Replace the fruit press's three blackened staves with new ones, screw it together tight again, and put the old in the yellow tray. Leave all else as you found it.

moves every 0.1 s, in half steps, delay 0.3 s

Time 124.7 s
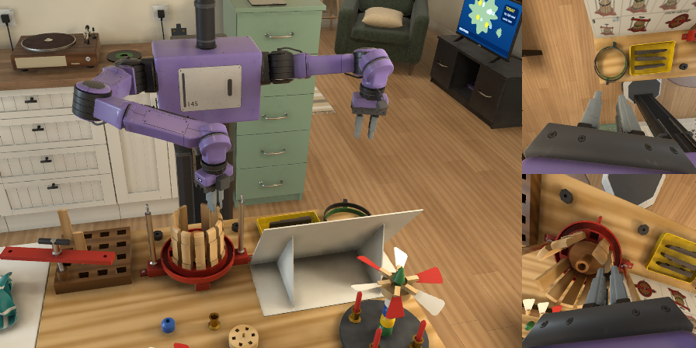C534 R476711519499600501574500568011e396640538 L583675563499600500400499505028e596647642

R500512498
R500520498
R500520498e500514498
R500516498e500514498
hold
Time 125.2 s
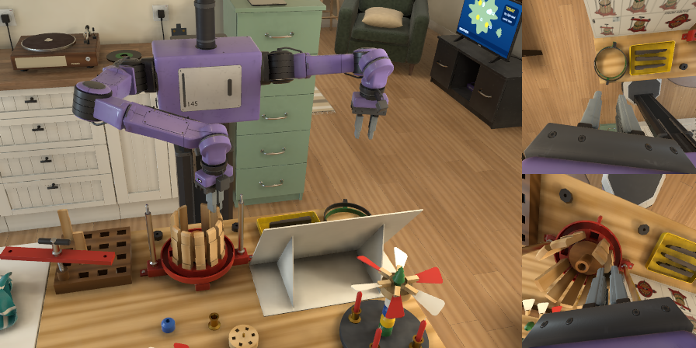C534 R476712519499600501574500568011e396640538 L583675563499600500400499505028e596647642

R500502498498500500500
R500500500
hold
R500500500498500500515
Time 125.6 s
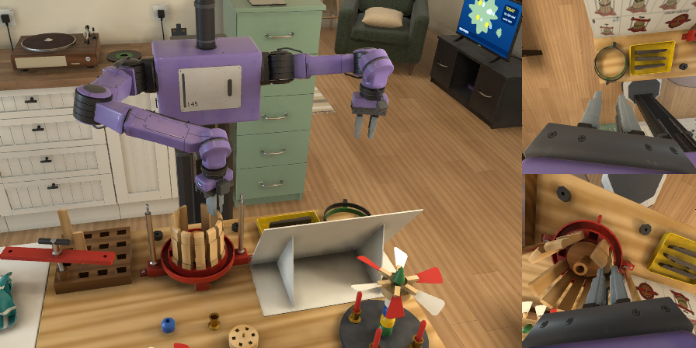C534 R476714519499600501574500568011e396643538 L583675563499600500400499505028e596647642

R500500498500500500500
hold
hold
R500496500
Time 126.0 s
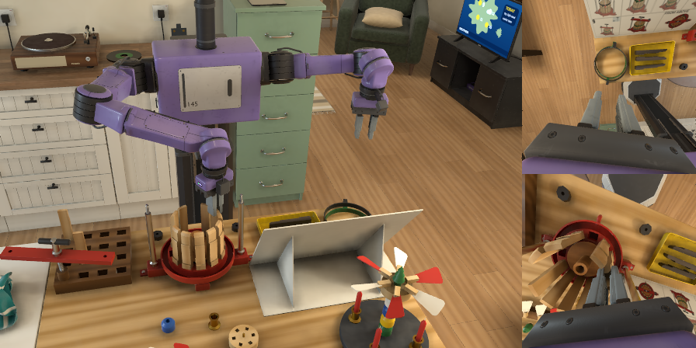C534 R476714519499600500574500568024e396642538 L583675563499600500400499505028e596647642

R498474502
R496450502
R482442502500494500500e477474508
R460452502500488500500e457484510
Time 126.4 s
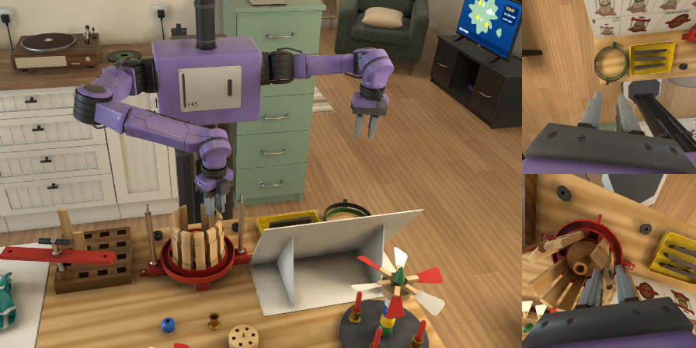C534 R476714518499600500574500568026e396642538 L583675563499600500400499505028e596647642

R421470506500474500500e420498516
R385482507500464500503e391506528
R361494506500456500500e369518541
R351502504500454500500e366526555
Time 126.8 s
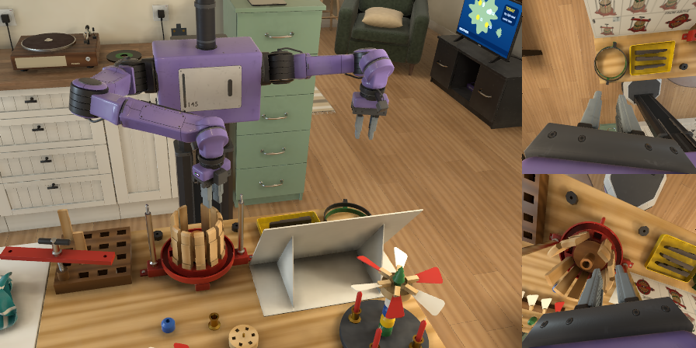C534 R471705519499600500570500571026e389638540 L583675563499600500400499505028e596647642

R350508497502452500500e375534564
R351510487502452502500
R352508473500452502500
R353508464500452502500
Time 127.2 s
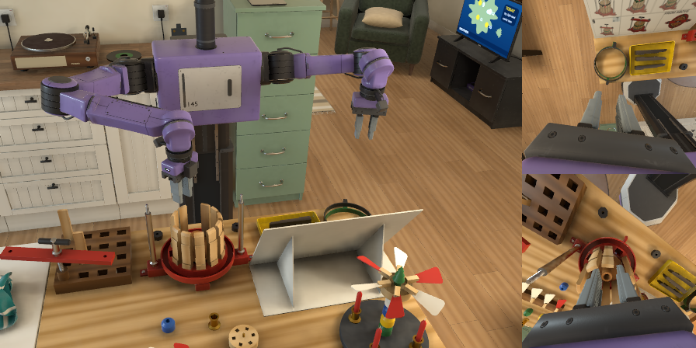C534 R446703519501600499549500587029e364642549 L583675563499600500400499505028e596647642

R356508456500452500503
R358510448502452500500
R361512442500452502500e461524548
R367516441500454502500
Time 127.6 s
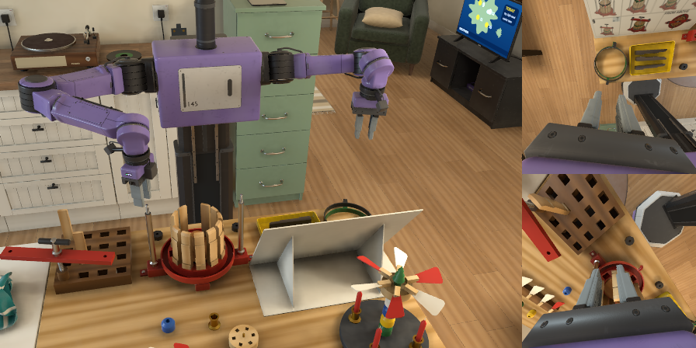C534 R423705515501600499524500597029e351646560 L583675563499600500400499505028e596647642

R382522448500460502500
R404530458500468502500
R438536474498480502500
R469540487
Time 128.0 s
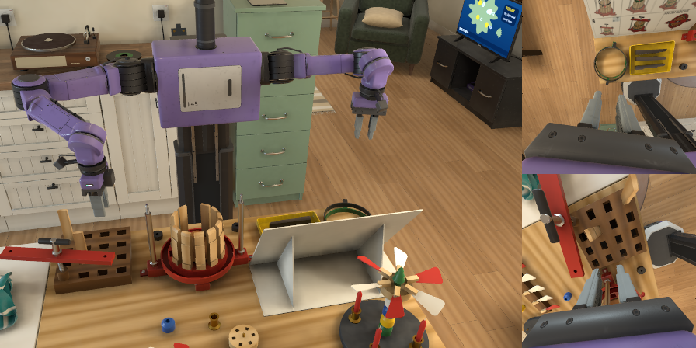C534 R395707504501600500490500600032e342650570 L583675563499600500400499505028e596647642

R490528495
hold
R500502500500500500500
hold
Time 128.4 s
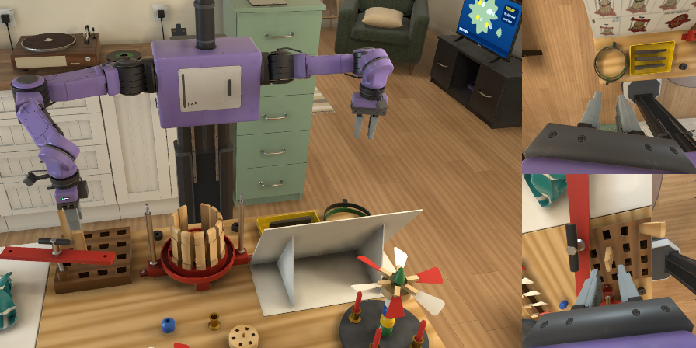C534 R384713500501600500479500598032e341652572 L583675563499600500400499505028e596647642

R500500500
hold
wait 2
R500516500
R500534500
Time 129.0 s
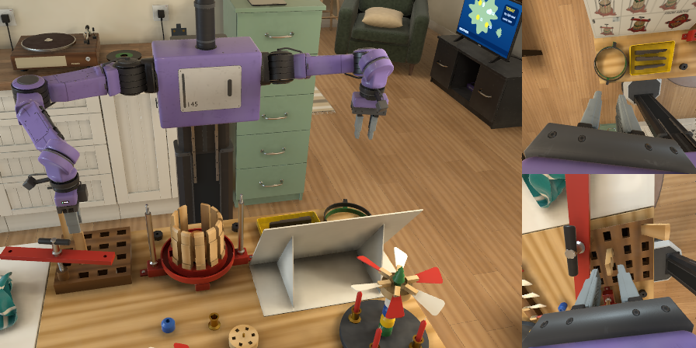C534 R384714500500600500478500598032e341652572 L583675563499600500400499505028e596647642

R500544500
R500540500
R500524500
hold
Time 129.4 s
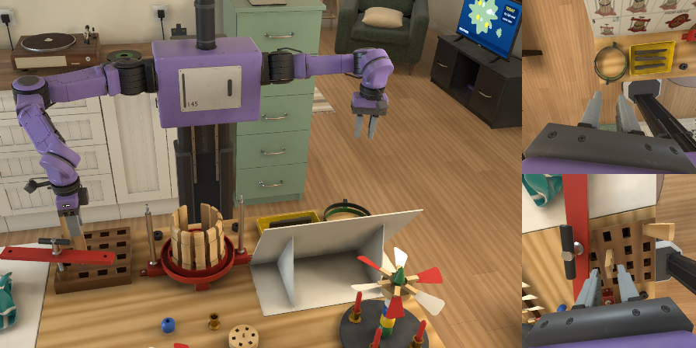C534 R384719499500600500478500598032e342653571 L583675563499600500400499505028e596647642

hold
hold
R500500500500500500468
hold
hold
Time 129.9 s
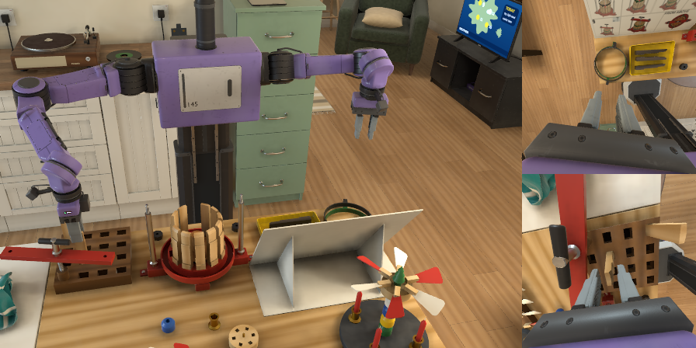C534 R384722500500600500478500598032e342653571 L583675563499600500400499505028e596647642

hold
R500488500
R500468500
R500450500
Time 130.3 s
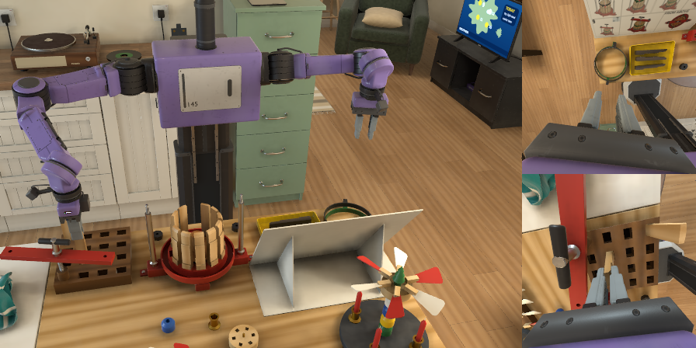C534 R384722499500600500478500598011e342653571 L583675563499600500400499505028e596647642

R502442500
R512438505
R529436511
R560430522
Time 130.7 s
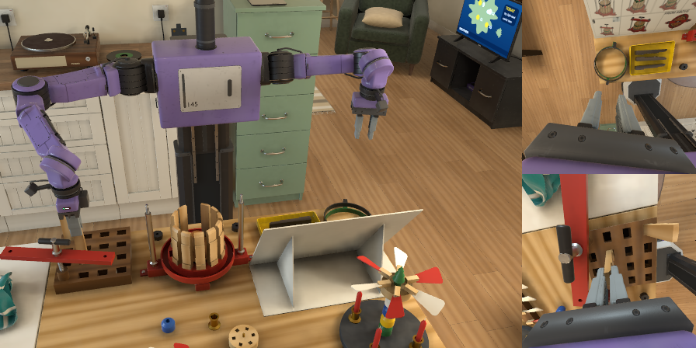C534 R384716500500600500478500598011e342652571 L583675563499600500400499505028e596647642

R593424533e514486477
R619420542498500498500
R630422545
R634424547498498498500
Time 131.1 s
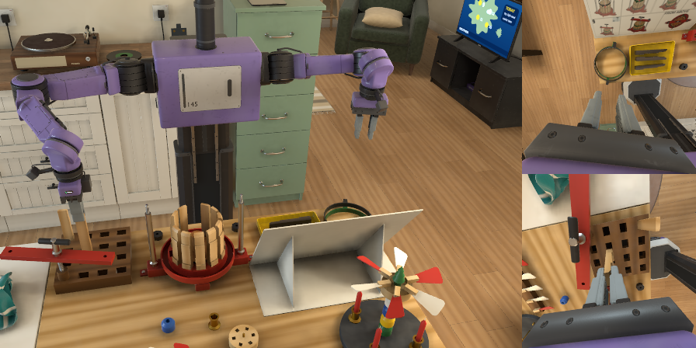C534 R391704502500600499479501598011e343649570 L583675563499600500400499505028e596647642

R636426547498498498500
R636428549498500496500e560456446
R638430550498500496500e568452446
R636434549498500496500e577450447
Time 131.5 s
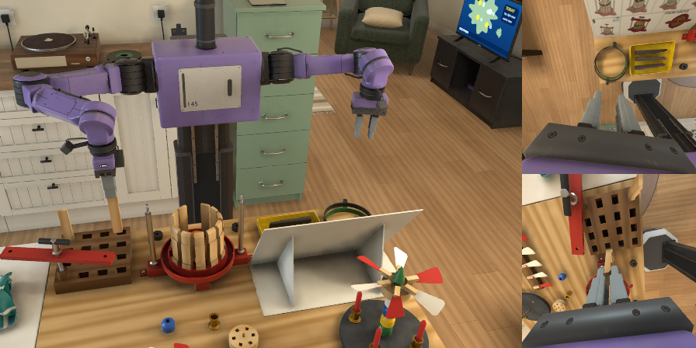C534 R415690510501600498478502598011e350643562 L583675563499600500400499505028e596647642

R636440549e585444452
R624452544498500496500e584450460
R605468536e575462469
R574490525e552482479
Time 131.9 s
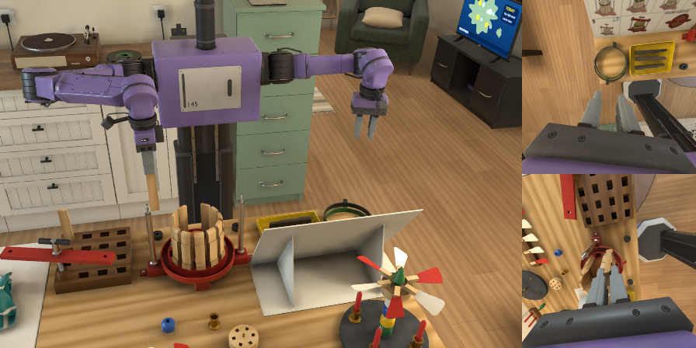C534 R439677519503600496478504597011e363633552 L583675563499600500400499505028e596647642

R541514514
R516524506
R504518500
hold
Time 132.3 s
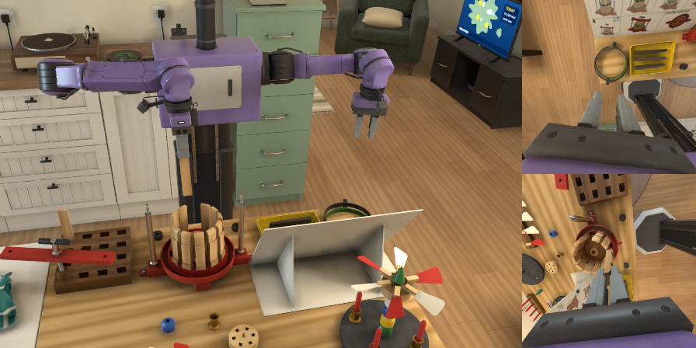C534 R457672526504600496478505597011e375628548 L583675563499600500400499505028e596647642

hold
hold
R500500500
hold
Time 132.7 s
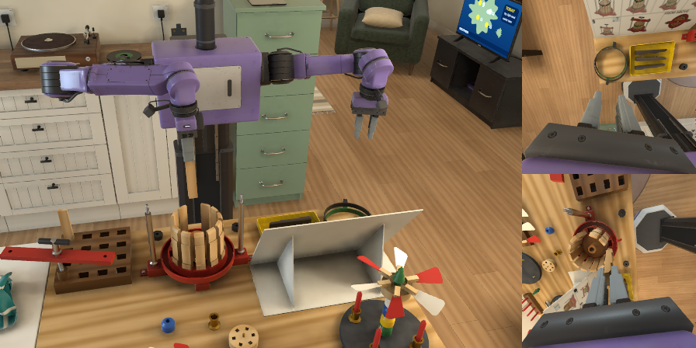C534 R458675526504600496478505597011e375629547 L583675563499600500400499505028e596647642

hold
hold
R498526500
R498554498498500498500
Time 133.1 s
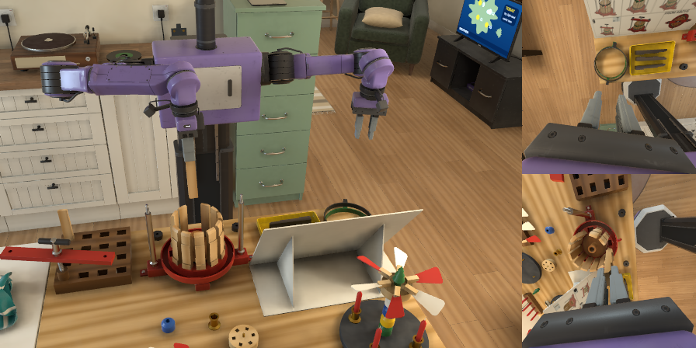C534 R459675526504600496478505597011e375629547 L583675563499600500400499505028e596647642

R496584498e487546491
R496592496498502496500e487554491
R496600496499502494500e487558493
R496600496497500494500e484556496
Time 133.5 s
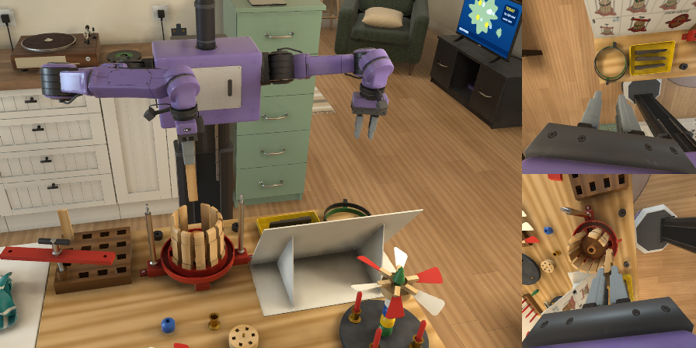C534 R458679526504600496478505597011e374631547 L583675563499600500400499505028e596647642

R496588496497500494500e488548499
R498572498e490542499
R500552500498500498500e494528499
R498534500
